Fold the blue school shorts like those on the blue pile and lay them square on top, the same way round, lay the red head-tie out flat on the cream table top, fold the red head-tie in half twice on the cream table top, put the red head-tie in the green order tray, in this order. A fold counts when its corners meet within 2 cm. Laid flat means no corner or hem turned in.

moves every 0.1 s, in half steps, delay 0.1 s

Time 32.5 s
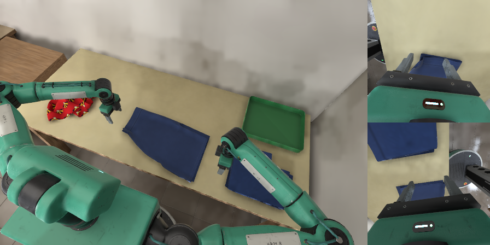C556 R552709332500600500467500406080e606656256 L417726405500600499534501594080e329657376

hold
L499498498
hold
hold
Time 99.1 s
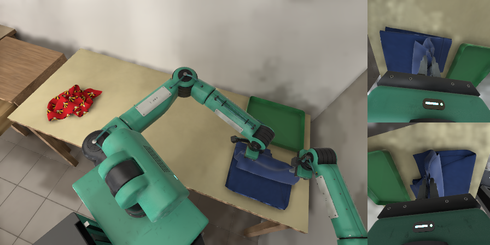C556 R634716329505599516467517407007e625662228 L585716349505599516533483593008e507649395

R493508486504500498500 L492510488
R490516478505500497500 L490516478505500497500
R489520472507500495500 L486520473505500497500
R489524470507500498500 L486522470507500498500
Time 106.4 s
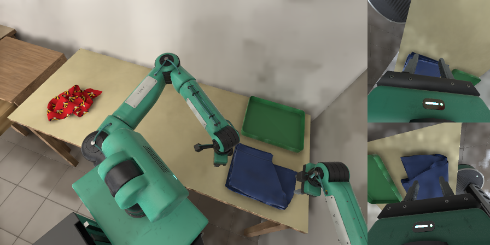C556 R628706309504599512467513406055e622659211 L545702336503599512508488599055e490641406

R513488516496500502500 L437486546496490502500
R514488517496500502500 L434486549496490502500
R514488517 L430486551497490500500e408500537
R514490520497500500500 L429488553497490500500e401498534
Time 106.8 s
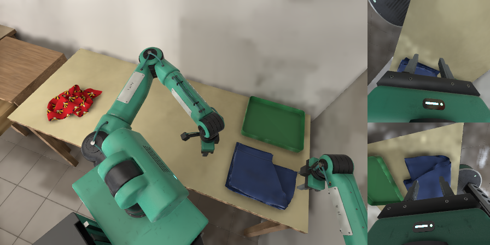C556 R632704313503600508467508406055e624659216 L530699347501600508499492600055e474642415

R514490520494500500500 L425490554496492502500
R516492521494500500500 L422492557496492502500
R517492523496500502500 L420492560494490500500
R517494523496500502500 L416492562496490502500
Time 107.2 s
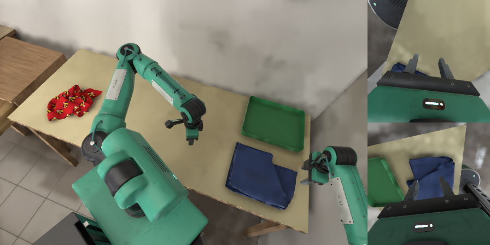C556 R636702318502600505467505406055e625658223 L514697360501600505493495600055e450643422

R517494523496500499500 L414494564496490502500
R519496521496500499500 L414496564497490500500e360518489
R517496520497500500500 L420498560497492500500
R515498516497500500500 L429498553499494502500
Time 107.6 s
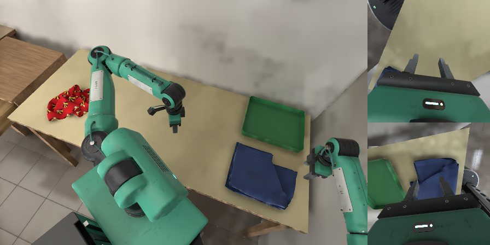C556 R640701323501600501467501406055e625657230 L496696374501600502485499599055e420648422

R512498513 L445498540499494502500
R509500508 L463498529499496502500
R503500503500500500500 L481498513
hold
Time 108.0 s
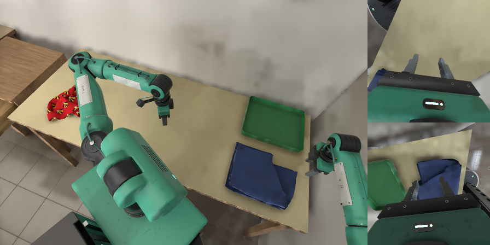C556 R643701326501600500467500406055e625657235 L485696382500600500482500598055e400652417

R501498498
L498498499
R498498499500502500500
R496500505500508500500
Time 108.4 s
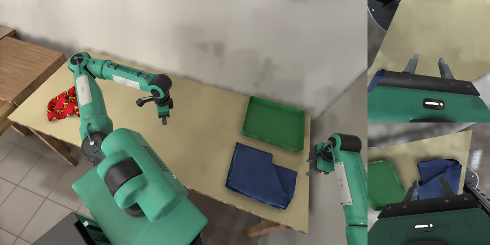C556 R643701326500600500467500406055e625657235 L485696382500600500482500598055e399652416

R498502512500516500500
R497504519500524500500
R496506526500530500500
R497506529500532500500
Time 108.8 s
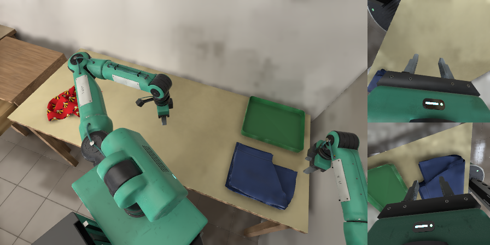C556 R643702329500600500454500411055e625657238 L485696382500600500482500598055e399652416

R497504529500534500500e497494531
R497504529500534500500
R497504529501534498500
R497506529501534498500
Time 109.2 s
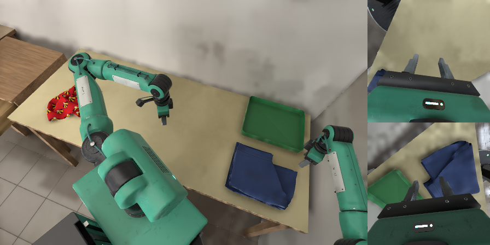C556 R642704336500600500433499426055e625656245 L485696382500600500482500598055e399653416

R496506526500534500500
R498506527500532500500
R497506529501532498500
R497506529501534498500
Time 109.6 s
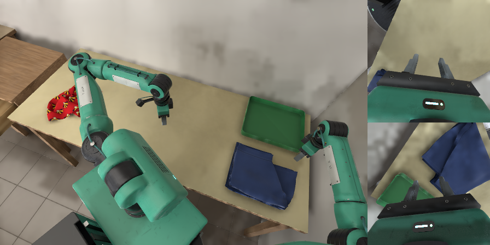C556 R642706343500600500416500445055e624657251 L485696382500600500482500598055e399653416

R496506526500534500500
R496506526500532500500
R497506529500532500500
R497506529500534500500
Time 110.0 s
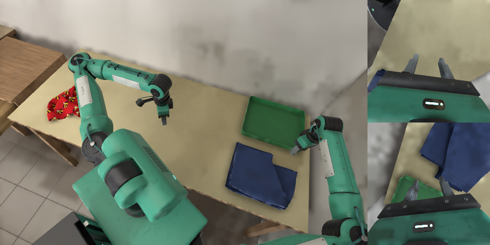C556 R642707349500600500405500468055e623658257 L485696382500600500482500598055e399653416

R498506527501534498500
R497506529501534498500
R497506529500534500500 L500498497
R498506527500534500500
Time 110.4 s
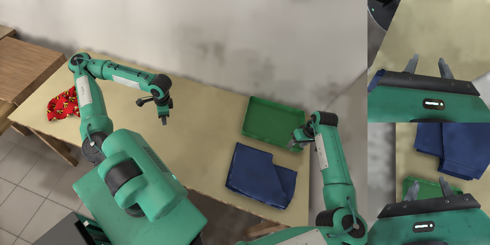C556 R641709356500600500400500494055e621658264 L485696382500600500482500598055e399653416

R496506526500532500500
R496504523501530498500
R497504521501526498500
R498502514500518500500
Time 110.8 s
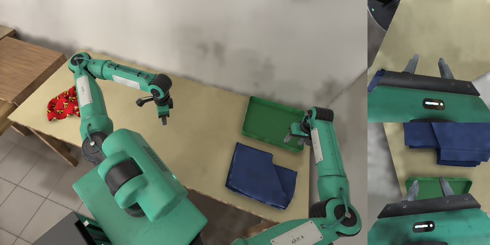C556 R641711362500600500402500518055e619659271 L485696382500600500482500598055e399653416

R498502509500512500500
R500500503
R500498500500502500500
R500498497
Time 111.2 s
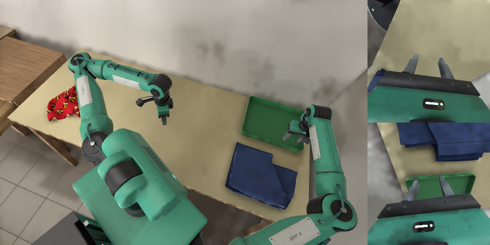C556 R641711364499600500403499525055e618659274 L485696382500600500482500598055e399653416

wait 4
R501498496
hold
hold
hold
R498500496498508499493 L522500495499502502493
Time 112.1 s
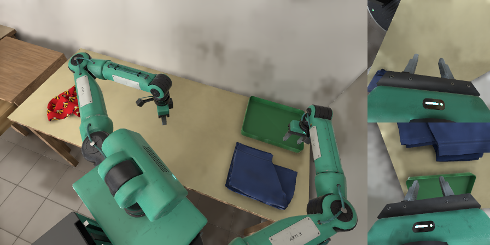C556 R641711364499600500403499525055e618659274 L485696382500600500482500598055e399653416

R497502497497514497500 L551504493497504500500
R498504499496520499500 L580508489494508500500
R498504499494526500500 L598512486494512500500
R497504497493530499500 L604514486494512500500
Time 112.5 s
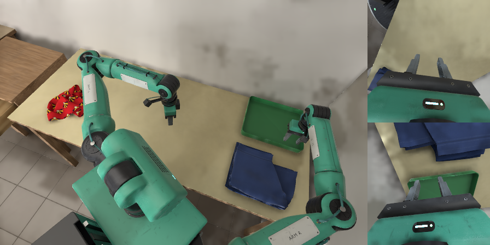C556 R641712364500600498406501535048e618659275 L495697381499600497485502599048e411652420

R494504495491530498500 L601514486493512499500e610498512
R491504495493530499500 L597514488493512499500e605500506
R491504498493530499500 L594514488494512500500e601504502
R493508496493530499500 L593516490494512500500e593508498
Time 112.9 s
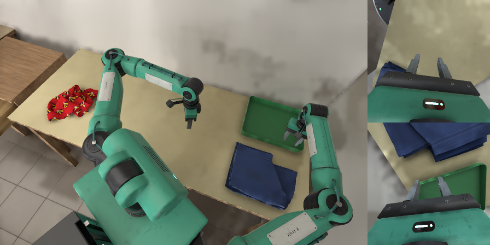C556 R640713364499600492416504555048e616659278 L517701379498600492495508600048e435651424

R491508498493528499500 L590518490493512499500
R490508497493528499500 L586518489493512499500
R488508495491530498500 L582518491493512499500
R488508495491530498500 L576518491494510500500
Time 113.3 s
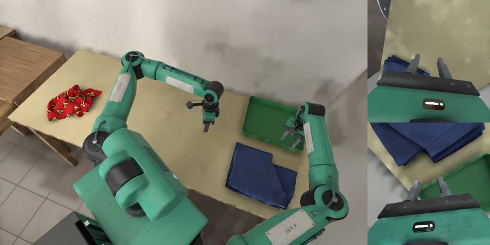C556 R639715364498599488428507569048e615660281 L535704377496599488502513599048e454654422

R490508497493530499500 L573520491494510500500
R490508497493530499500 L570520491494512498500
R490508497494528498500 L565520492493512499500
R487508497491530495500 L562520492492510501500e559514477
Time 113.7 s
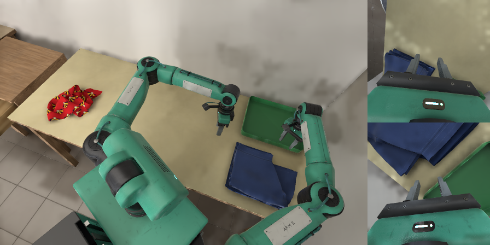C556 R637718363495598483446512584048e614661283 L552709375494598483510518598048e470658418

R485508496487532494500 L560520491490508499500
R481508494485532493500 L559520492490508499500
R478508495485532493500 L560520494489508501500
R477510493485532493500 L559520492489508501500
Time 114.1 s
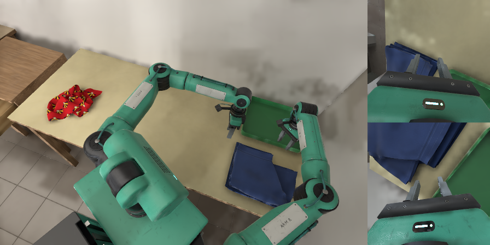C556 R634720362494597475471522593048e612663286 L567714373491597475518526595048e482661413

R477510493485532493500 L556522493489506501500
R475512492485532493500 L553524493489506501500
R475514492485532493500 L548524493487506500500
R478516489485532493500 L542528494487508500500
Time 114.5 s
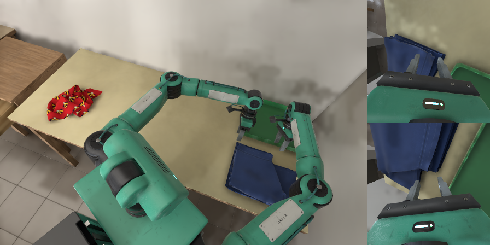C556 R630722362492594467492532594048e610664290 L579718372488594468522534591048e495667406

R478516489485532493500 L535532496489508501500
R482520487485532493500 L525536495490506499500
R485526487485530493500e482512524 L517540496490506499500e527526471
R489536488490520497500e486508520 L505546497493504499500e518524479
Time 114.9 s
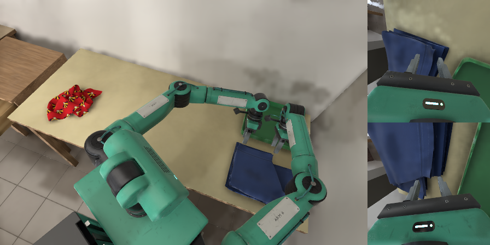C556 R625726360488591459517542589048e608667293 L588725371485590460527543586048e503673399

R493542489496510499500e490516512 L498548493497502500500
R495542490498504499500 L495544493
R495534493 L496534492
R497520495 L497520495
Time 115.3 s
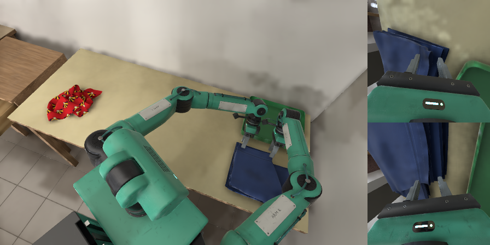C556 R624736357484588455530547583048e607670294 L590736370484588456529547583048e505678396

hold
hold
hold
hold
hold
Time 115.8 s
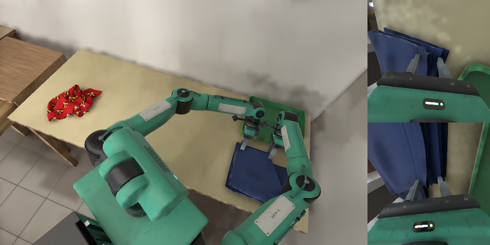C556 R624739357485588455530547583048e607671294 L590739369484588456529547583048e505680395

R494496500
hold
hold
R498498499
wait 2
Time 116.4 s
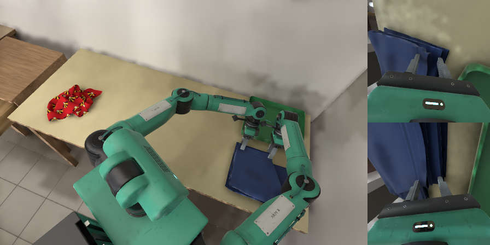C556 R623739357485588455530547583048e607671294 L590739369484588456529547583048e505680395

R497500497 L496500499
R497504497 L497504497
R497506497 L497506497
R497504497 L497508497
R498504496 L497506497
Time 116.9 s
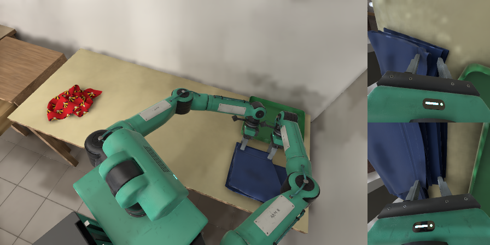C556 R623740357485588455530547583048e607672294 L590739369484588456529547584047e505680395

R497502497 L497502497
R497500497
hold
R497498497
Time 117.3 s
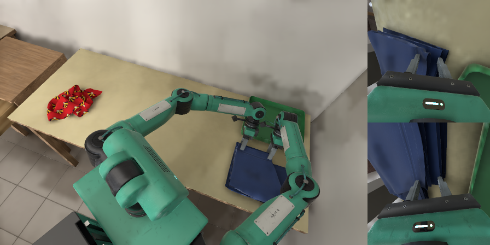C556 R623740357485588455530547583048e607672294 L590740369484589456529547584048e505680395

hold
hold
R497498495500500500495 L497500495500500500495
R496500489 L495502490
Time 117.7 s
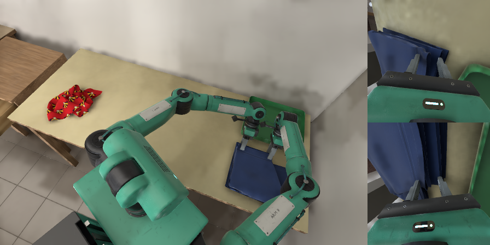C556 R623740357485588455530547583048e607672294 L590740369484588456529547584048e505681395

R495502485500500500495 L493502486498500499495
R493502484 L493502484
R495502485498500499495 L493500484499502502495
R495500485 L495500485
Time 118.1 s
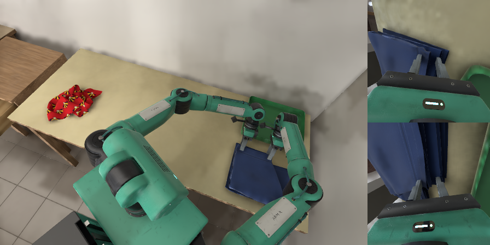C556 R623740356485588456530547583038e609672291 L589740368485589456529546584038e504681396

R496500489499500502495 L496500489500500500495
R498498493 L497498495
R498496499500500500495 L497496497498500499495
hold
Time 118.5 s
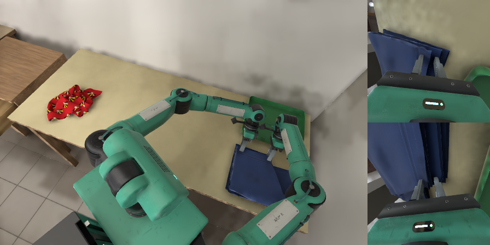C556 R622740354484588455529547583028e610672289 L588740366484589457529546584029e504681396

R498496499500500500495 L498498499499500502495
R497498497
R497500497500502500495 L498498499500500500495
L497498500
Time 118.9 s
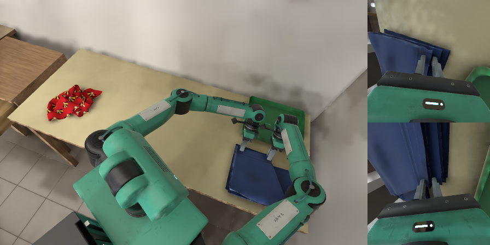C556 R622740353484588455529547583018e610671289 L588740366484588456529547583019e504681396

R498498499501500498496 L497498500501500498496
hold
R498496499500500500497 L498498499500500500497
hold
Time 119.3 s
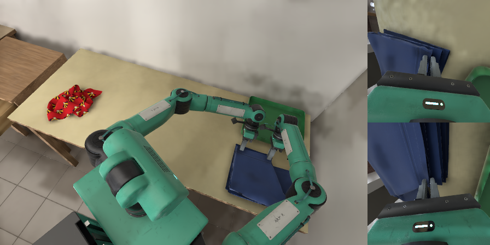C556 R622740353485588456530547583009e610671289 L588740366484588456529547583009e504681396

R497498500500500500497 L497498500500500500497
hold
hold
R497498497498500499504
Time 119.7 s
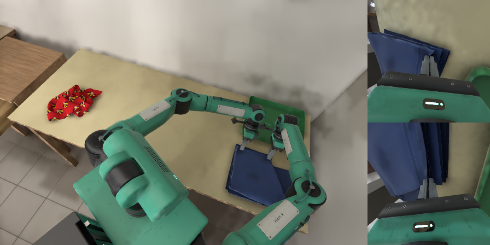C556 R622740353484588456530547583003e610671289 L588740366484588456529547583002e504681396

hold
R497498500500500500500 L498498499500500500504
hold
hold
hold
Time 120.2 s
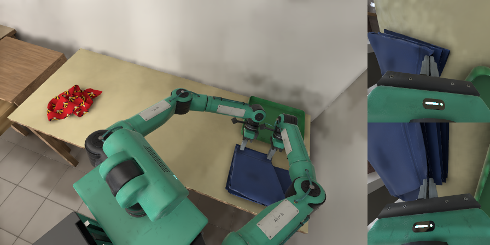C556 R622740354484588455530547583004e610671289 L588740366484588456529547583002e504681396

L497500500
R497500497 L496502499
R497502497 L497502497
R497502497 L497502497
R498502499
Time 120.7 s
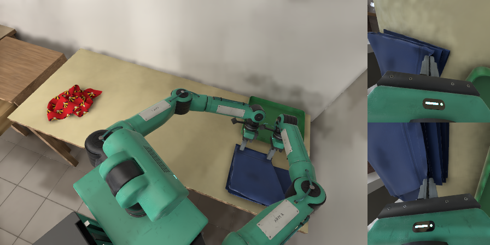C556 R622740353484588455530547583004e610672289 L588740366484588456529547583002e504681396

R499502502 L499504502
R500502506 L500504506
R501504508 L501504508
R502504510 L501506511
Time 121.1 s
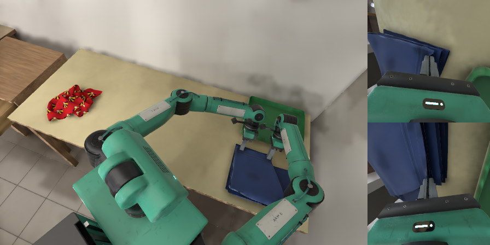C556 R622741354484588455530548583004e609672290 L589741366484588456529547583002e504682396

R502504510 L502506513
R502506510 L502508513
R502508510 L501508511
R502506510 L501508511
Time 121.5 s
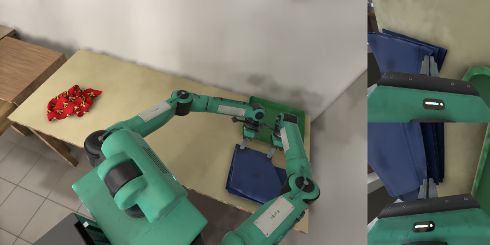C556 R623741356484588455530548582004e607673293 L589741368484588455530548583002e505682395

hold
L499508507
R499506502
hold
hold
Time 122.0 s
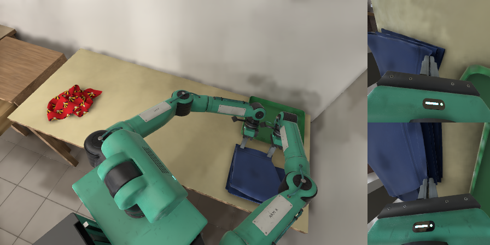C556 R623741357484588455530548582004e606673295 L590741369484588455529548583002e505682394

R499506504 L500506506
R500506506 L501506508
R501506508 L499506510
R501504508 L499504510
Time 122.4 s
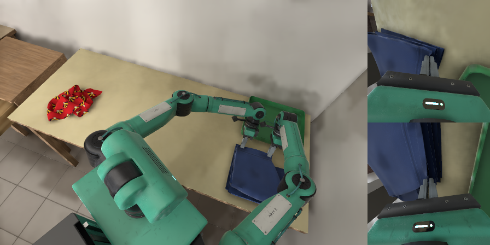C556 R624741357484588455530548582004e605673296 L590741369484588455529548583002e506682394

R501498508 L499498510
R500494506 L501494508
R499494502 L499494504
hold
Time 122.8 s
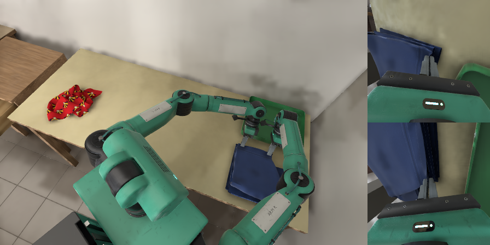C556 R624740359484588455530548583004e604673297 L590741371484588456529547583002e506681394

hold
hold
hold
hold
R500490506500500500536 L500490506500500500538
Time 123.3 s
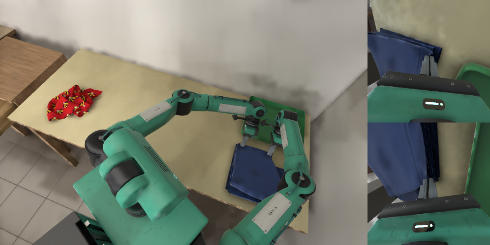C556 R624740359484588455530547583004e605672297 L590740371484588456529547583002e506681395

R502482513 L502484513
R503480515 L503482518
R503482515 L503482518
R502478513 L504478514
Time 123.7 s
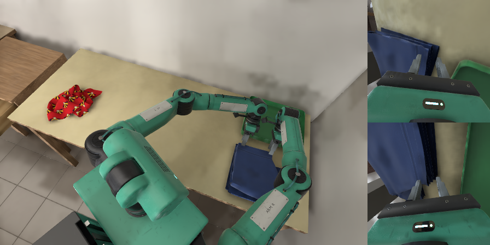C556 R625738362484588455530547583040e602672300 L591738374484588456529547583040e506680394

R501472511 L502472513
R501462508 L501462508
R500456506 L500456506
R499460502 L499460504
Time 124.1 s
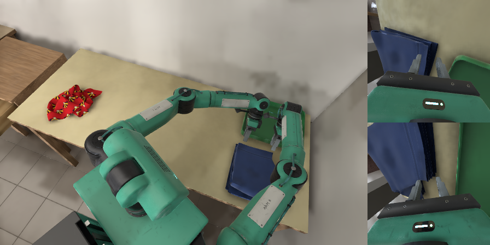C556 R626731365484588455530547583040e599669304 L592731377484588456529547583040e507677394

R497470497 L497470500
R497484497 L498484499
L498494499
R495498496
